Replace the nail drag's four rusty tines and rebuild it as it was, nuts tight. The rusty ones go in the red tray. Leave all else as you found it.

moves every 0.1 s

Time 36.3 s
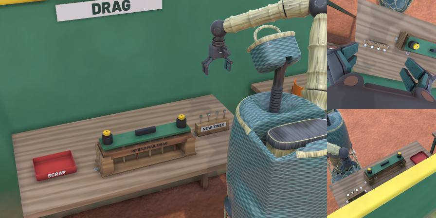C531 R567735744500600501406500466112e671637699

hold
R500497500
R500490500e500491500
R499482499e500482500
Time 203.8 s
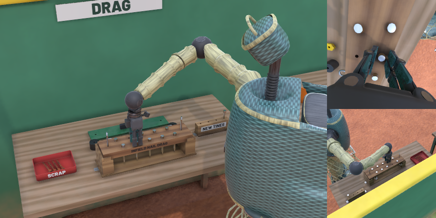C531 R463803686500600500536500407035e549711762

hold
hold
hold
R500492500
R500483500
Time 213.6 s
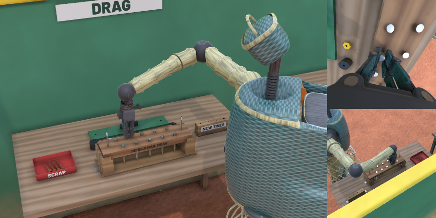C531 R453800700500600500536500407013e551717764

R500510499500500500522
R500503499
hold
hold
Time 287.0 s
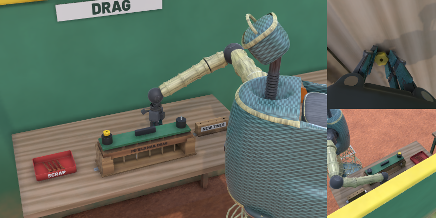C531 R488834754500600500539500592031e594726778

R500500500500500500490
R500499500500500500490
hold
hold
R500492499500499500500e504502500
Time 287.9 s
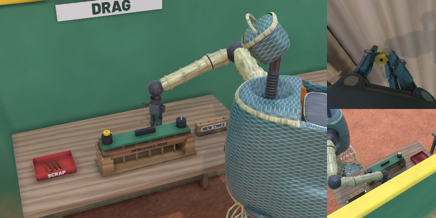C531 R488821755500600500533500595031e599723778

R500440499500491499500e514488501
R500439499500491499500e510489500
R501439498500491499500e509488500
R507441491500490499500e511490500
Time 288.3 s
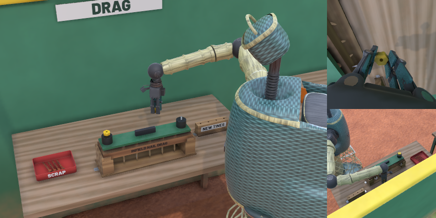C531 R488794754500600500520500598031e604718778

R514444483500489500500
R524455473500488500500
R532467464500488499500
R537481458500489499500
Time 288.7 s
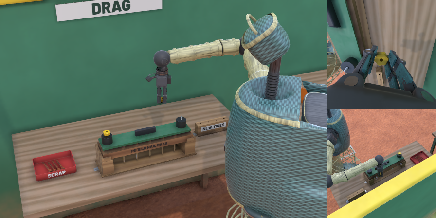C531 R498774743499600501502499600031e613715778

R540492455499490499500
R542498454499491499500
R540501456499491499500
R532507464499493499500
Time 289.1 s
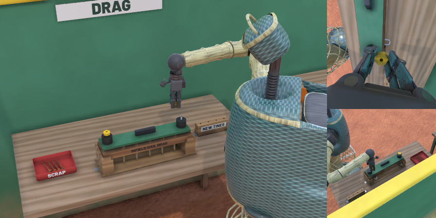C531 R515772724499600501488499599031e623717778

R522514474499495499500
R511519486
R504520495
R501516499
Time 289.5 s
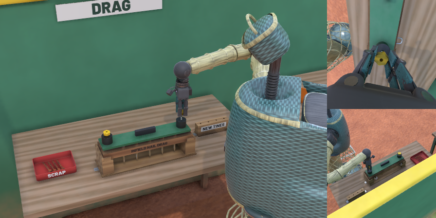C531 R521780717500600500483500599031e625719777

R500513499
R500511499
R500509499
R501505499
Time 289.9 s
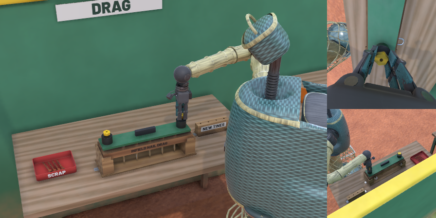C531 R521785717499600500483500599031e625720778

hold
hold
R501500498500521499500
R501500498500542499500
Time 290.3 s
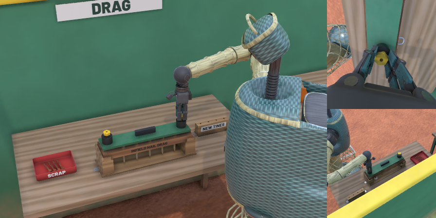C531 R521785717500600500496500600031e624720778

R501500498500549500500e500503500
R501500498500549499500
R501500498500550499500
R501500498501550499500
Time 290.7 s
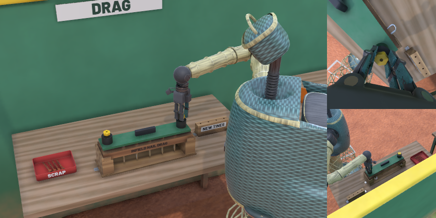C531 R521785717500600500565500576031e625720778

R501500498500550499500
R501500498500550499500
R501500498501550499500
R501500498500550499500
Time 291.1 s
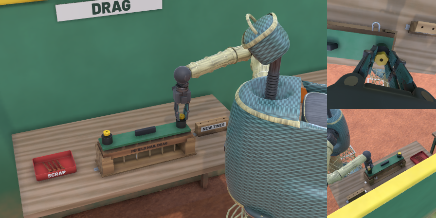C531 R521785717499600500599501511031e625720778

R500500498500550499500e498502501
R500500498500550499500
R500500498500551499500
R500500498500550499500
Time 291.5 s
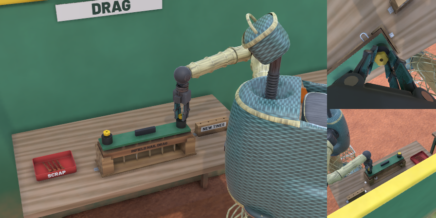C531 R521785717499600500579501439031e625721778

R500500498500550499500
R500500498500550499500
R500500498500550499500
R500500498500550499500
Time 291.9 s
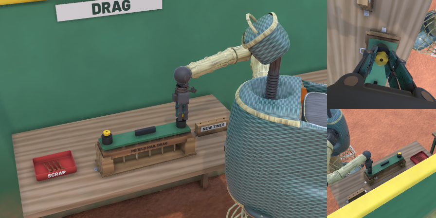C531 R521785717499600501516501401031e625720778

R500499499499550499500e501503501
R500499499499550499500
R500499499499550499500
R500499499500549500500
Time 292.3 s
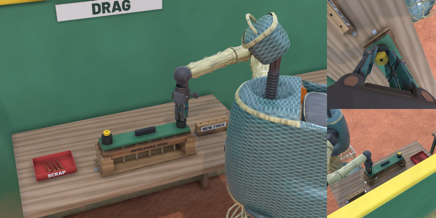C531 R521785717500600500443500418031e624721778

R500499499500549500500
R500499499500549500500
R500499499500550500500
R500499499500550499500
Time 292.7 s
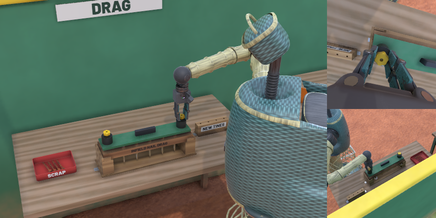C531 R521785717500600500402500479031e624720778

R500499499500549499500
R500499499500549500500
R501499499500530500513e501503500
R501499499500491500500
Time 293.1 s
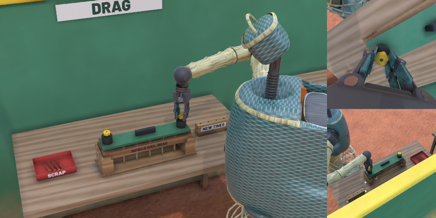C531 R521786717500600500409500542036e625721778

R500499499500462500500
R499499499500452500500
R500500499500450500500
R500500499500450500500
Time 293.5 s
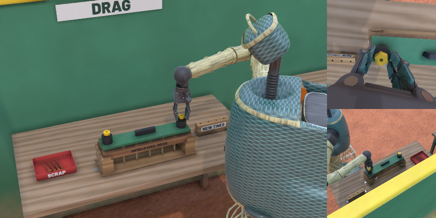C531 R521785717500600500403500477044e625720778

R500500500500451500500
R500499500500451500500
R500499499500451500500e500504501
R500500499500450500500
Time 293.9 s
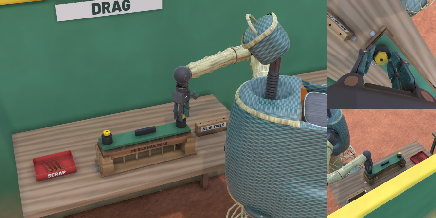C531 R521785717500600500445500416044e624721778

R500501499500451500500
R500499499500451500500
R500499499500451500500
R500499500500451500500
